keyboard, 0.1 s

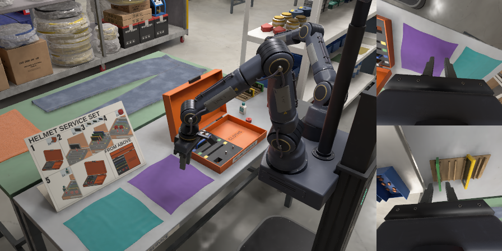R 433 866 1910, -18 97 18, -71 0 -71, 31. L -11 794 975, -9 99 4, -46 0 -89, 25. Base. Camera 976, 0 54 84, 100 0 0

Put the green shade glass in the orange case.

R> a3 f14 w3
